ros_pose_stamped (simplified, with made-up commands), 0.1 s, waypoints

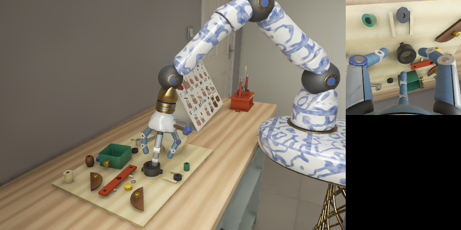R 477 374 68, 12 17 -98, 57 80 21, 74, tips 0 -45 147, 39 23 147, -39 22 146. Base. Camera 78 971 475, 46 -81 -35, -87 -49 -2
pose: {position: {x: 0.4766, y: 0.3740, z: 0.0680}, orientation: {x: 0.304, y: 0.947, z: 0.100, w: 0.033}}
gripper: {position: 0.0739}
thumb: {thumb_x: 0.0000, thumb_y: -0.0449, thumb_z: 0.1466}
index: {index_x: 0.0390, index_y: 0.0225, index_z: 0.1468}
middle: {middle_x: -0.0388, middle_y: 0.0225, middle_z: 0.1465}
base: {forward: 0.0000, left: 0.0000, turn_left: 0.000}

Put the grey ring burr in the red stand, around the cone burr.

pose: {position: {x: 0.4766, y: 0.3740, z: 0.0620}, orientation: {x: 0.307, y: 0.946, z: 0.100, w: 0.035}}
gripper: {position: 0.0740}
thumb: {thumb_x: 0.0000, thumb_y: -0.0447, thumb_z: 0.1466}
index: {index_x: 0.0397, index_y: 0.0223, index_z: 0.1468}
middle: {middle_x: -0.0392, middle_y: 0.0226, middle_z: 0.1465}
base: {forward: 0.0000, left: -0.0003, turn_left: 0.000}
